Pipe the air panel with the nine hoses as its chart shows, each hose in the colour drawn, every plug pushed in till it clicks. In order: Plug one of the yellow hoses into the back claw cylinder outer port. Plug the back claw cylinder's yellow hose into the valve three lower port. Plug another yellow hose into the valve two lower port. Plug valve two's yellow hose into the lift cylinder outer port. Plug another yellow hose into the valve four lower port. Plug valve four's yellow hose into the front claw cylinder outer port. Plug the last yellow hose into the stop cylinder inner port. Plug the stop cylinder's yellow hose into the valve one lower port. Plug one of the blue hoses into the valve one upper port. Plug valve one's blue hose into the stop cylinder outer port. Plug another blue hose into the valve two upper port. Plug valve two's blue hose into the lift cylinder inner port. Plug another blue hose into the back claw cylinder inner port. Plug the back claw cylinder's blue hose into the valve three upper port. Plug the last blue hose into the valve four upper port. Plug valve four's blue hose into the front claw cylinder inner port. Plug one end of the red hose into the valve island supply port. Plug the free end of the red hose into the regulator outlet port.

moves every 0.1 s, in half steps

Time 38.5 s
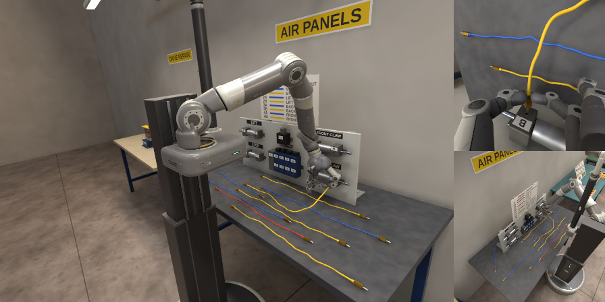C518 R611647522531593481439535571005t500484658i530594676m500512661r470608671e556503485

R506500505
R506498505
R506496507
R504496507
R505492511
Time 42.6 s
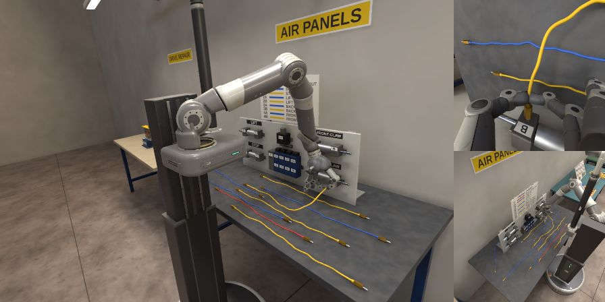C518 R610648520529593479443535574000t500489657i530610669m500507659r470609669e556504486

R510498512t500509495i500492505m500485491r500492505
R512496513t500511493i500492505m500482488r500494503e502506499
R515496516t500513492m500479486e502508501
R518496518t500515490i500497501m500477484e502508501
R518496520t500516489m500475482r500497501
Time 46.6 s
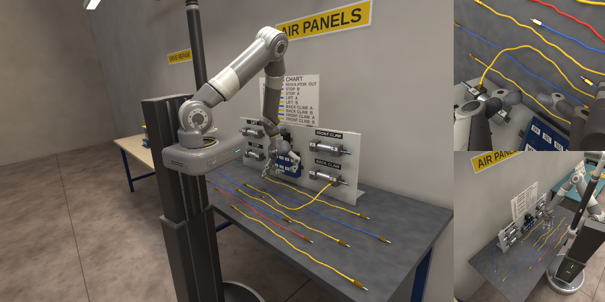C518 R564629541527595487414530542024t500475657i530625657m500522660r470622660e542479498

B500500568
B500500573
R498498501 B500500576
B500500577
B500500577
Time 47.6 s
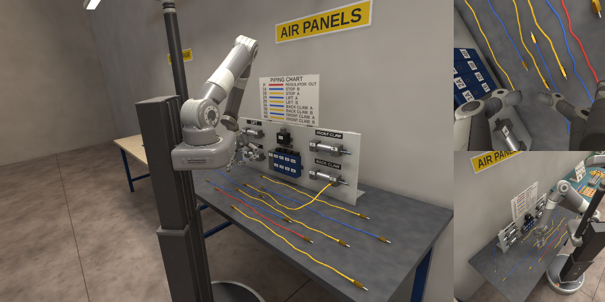C518 R516629589531595503405531490024t500475657i530625657m500522660r470622660e520479541

R502500499 B500500547
B500500538
R501500498 B500500528
R501500498 B500500517
R504500499 B500500507
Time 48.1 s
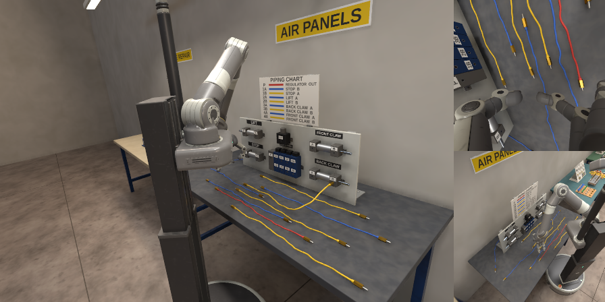C518 R501629596530595507408531478024t500475657i530625657m500522660r470622660e512479549

hold
hold
hold
R520532503492484509500
R539564505487468518500
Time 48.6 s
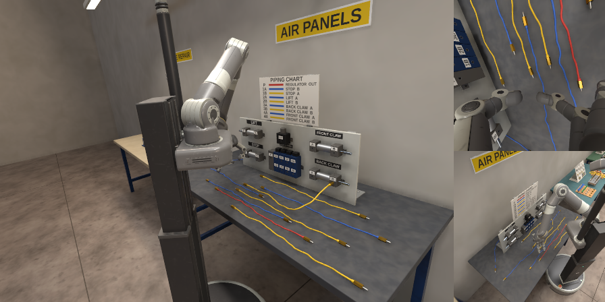C518 R502632596527596506408528472024t500475657i530625657m500522660r470622660e514481550

R546568508488462522500
R540558507488460524500
R533556505490460524500
R535562505494464523500
R535558505495470518500
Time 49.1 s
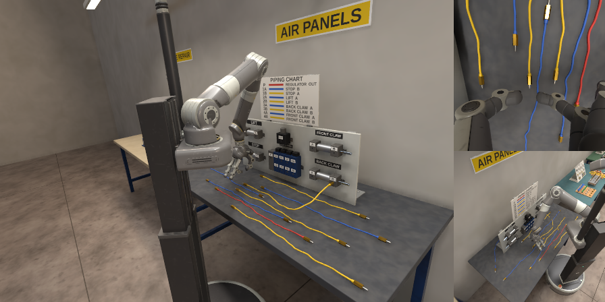C518 R513650598505600501421504438024t500475657i530625657m500522660r470622660e534500546

R520532503499484511500
R502508501
R498498501
hold
hold
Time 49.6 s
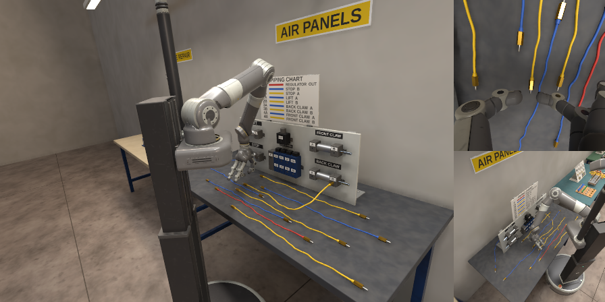C518 R515654598500600500426500433024t500475657i530625657m500522660r470622660e539505544

hold
R499530496499502498500
R498560494498504499500
R497566497
R499554498500502500500
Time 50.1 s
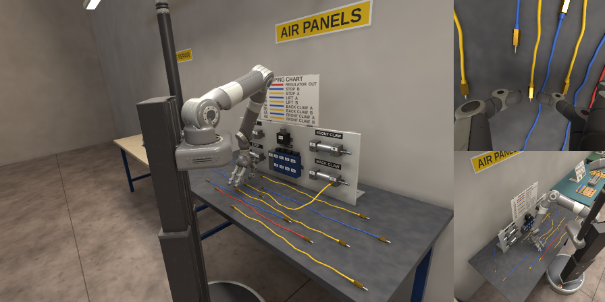C518 R515664598500600499425499434024t500475657i530625657m500522660r470622660e538513548

R499542496e504536507
R499532498e502528506
R499518498
R500506500
hold
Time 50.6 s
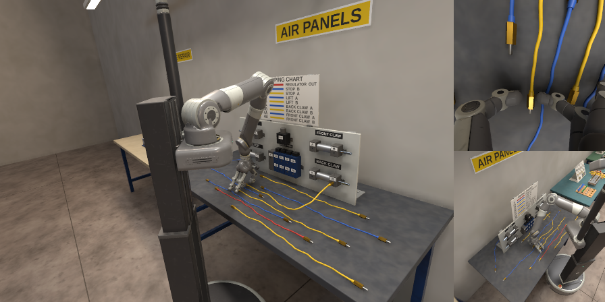C518 R515672597500600499424500435024t500475657i530625657m500522660r470622659e538519550

Rr500505495
Rr500506494
Rr500505495
Rt500504500m500496500r500503497
Rt500505500m500495500r500502498
Rm500495500
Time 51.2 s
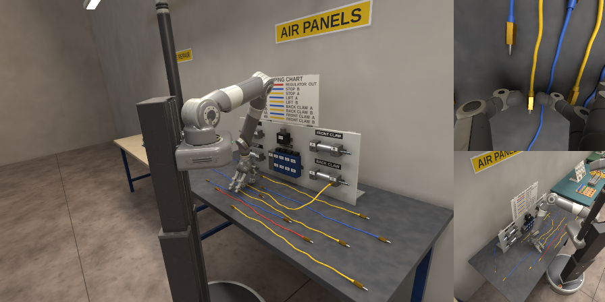C518 R515672597500600499424500435018t500478658i530625657m500520660r470622659e538519550

Rt500504500m500495500
Rm500495500
Rt500503500m500495500
Rt500504500m500495500
Rt500504500m500495500
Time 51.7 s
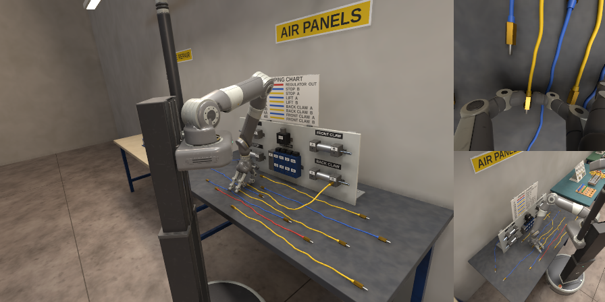C518 R515672597500600499424500435007t500482658i530625657m500513661r470622659e538519550

Rt500503498i500499501m500494497r500502498
Rt500503498i500496503m500494497r500500499
Ri500496504m500493497r500499500
Rt500504498i500495504m500493497
Ri500495504m500493496r500499500
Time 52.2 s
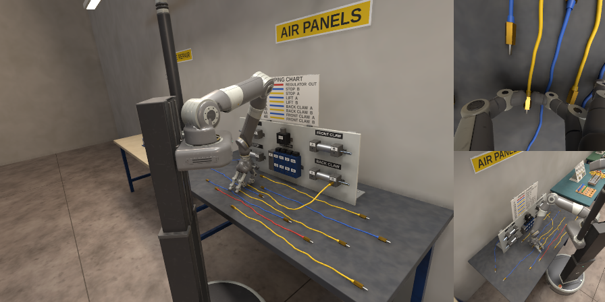C518 R515672597500600499424499435006t500483658i530620661m500512661r470619661e538519550

Rt500505497m500492495
Rt500506497i500496503m500491495r500499500
hold
Ri500496503m500490494
Rt500507496m500489494r500499500
hold
Rt500508496i500497502m500487493r500499501
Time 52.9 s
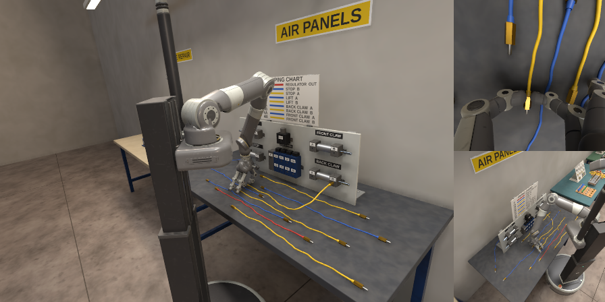C518 R515671597499600499424498435005t500483658i530613666m500512661r470618663e539519549

hold
R502498501t500509495i500497502m500486492r500499501
R502484501m500485491
R502466499501504496500t500510494i500497502m500484490r500498501
R508452498500516494500
R517444493498528492500t500511494i500497501m500483490r500499501
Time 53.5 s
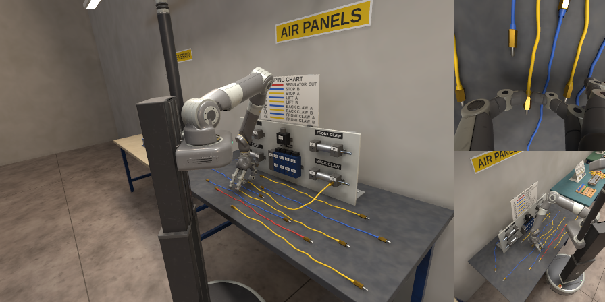C518 R516665597502600499421501439005t500483658i530609669m500512661r470615665e537513549

R541446484497544490500i500498501m500482489r500495503
R566452475496556487500t500512493i500498501
R575460472497562484500i500498501m500481488r500497502
R573468473499566482500t500513492m500480487r500495503e497470488
R569472474500568479500i500498502m500479487r500494504
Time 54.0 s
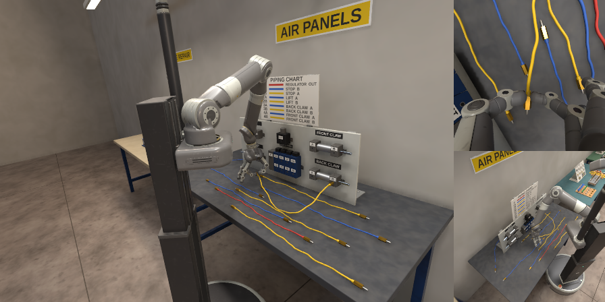C518 R533652590513599494401512488005t500483658i530605670m500512661r470610668e536500544

R571472473502566479500
R571472473504564478500t500514492i500497502m500478486r500496502
R575474472506566477500
R579480471508562477500t500515491m500477484r500497501
R579490471508556477500t500515490i500498501m500476483r500497501
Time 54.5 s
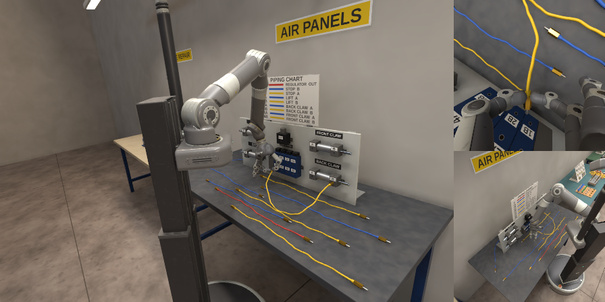C518 R554645582527595486418530549005t500483659i530602673m500512661r470603672e534494543

R564510477507544481500
R547530484504530486500t500516490i500497501m500475483r500498501
R532536489502516491500i500497501m500474482r500498501
R519534494501506496500
R508520498t500517489i500498501m500473481r500498501
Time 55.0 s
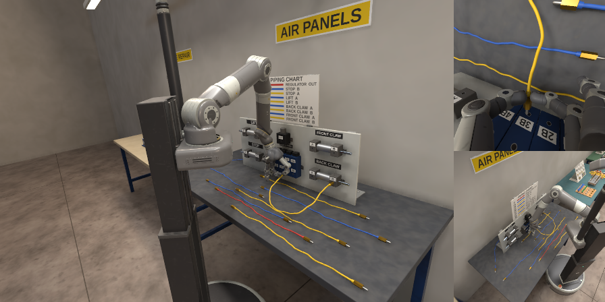C518 R567652578533593481438536570005t500483659i530599674m500511661r470599674e535501545

hold
Rt500518488i500498501m500472479r500497502
hold
Ri500498501r500497502
hold
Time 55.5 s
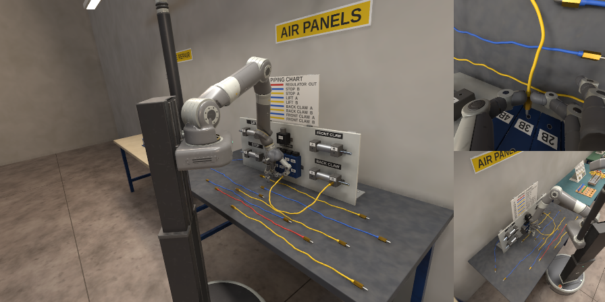C518 R567653578533592482438536570005t500484658i530596675m500512661r470596676e535501546

hold
R496500501e507502494
R494500502e505502496
R494500502e500500500
R495500504e497500503
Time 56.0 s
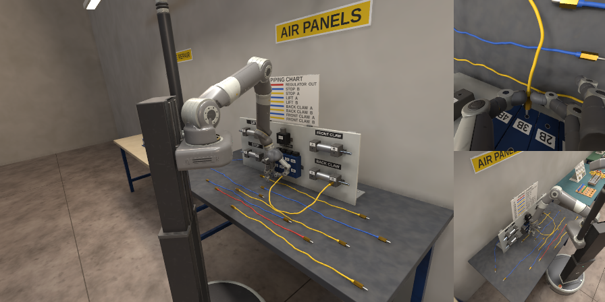C518 R566653578533592482438536570005t500484659i530596676m500512661r470595676e536501545

R499500504
R506498505
R508500506
R508500506
R506498507
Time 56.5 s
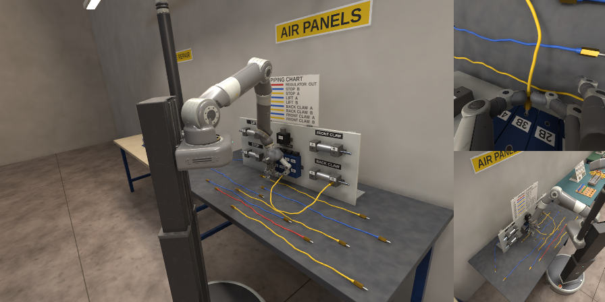C518 R567653580533592482438536569005t500484659i530596676m500512661r470595676e536502546

R504496505
R504494505
R504492507
R505490511
R504490513
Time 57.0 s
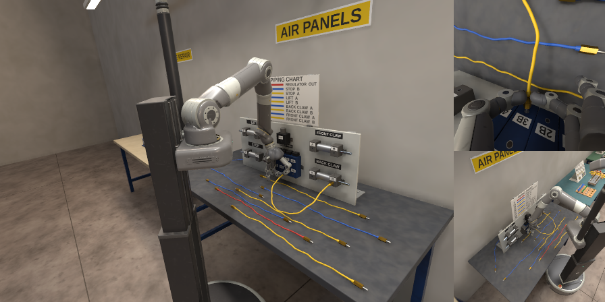C518 R568652581533593481438536570005t500483659i530596676m500511661r470595676e536502545

R508490514
R511492516
hold
R505496509
hold
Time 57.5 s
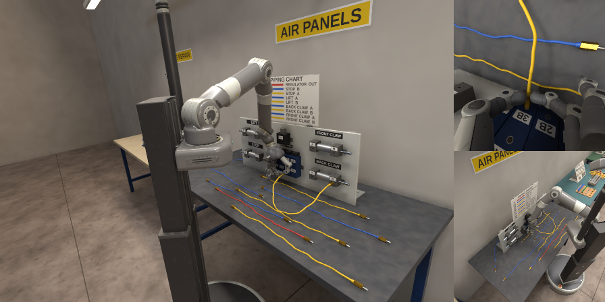C518 R569651582533593481438536570005t500483659i530596676m500512661r470595676e537503545

hold
R502496506t500515490i500499501m500476484
R501498502t500506497i500499500m500490495
R500498500t500499500i500500499m500501500
R498500499t500498500i500501500m500502500
